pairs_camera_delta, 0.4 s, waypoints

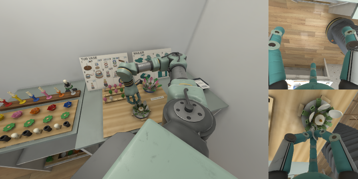R 4 86 621, 23 78 58, 17 56 -81, 3, tips 0 -10 145, 10 5 146, -7 4 145. L -621 197 185, 0 71 70, 63 -54 55, 142, tips 0 82 147, 71 -41 147, -71 -41 147. Base. Head -51 45. Camera 612, 0 -71 -70

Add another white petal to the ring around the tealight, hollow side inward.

R: position x=+1 y=+8 z=+5 rotation rx=+1.4 ry=+1.1 rz=+0.3 grip=-3 thumb thumb_x=+1 thumb_y=+8 thumb_z=-4 index index_x=-17 index_y=-12 index_z=-12 middle middle_x=+13 middle_y=+1 middle_z=-6 | L: position x=+0 y=+0 z=+0 rotation rx=+0.1 ry=+0.0 rz=+0.0 | base forward=+0 left=+0 turn_left=+0.0
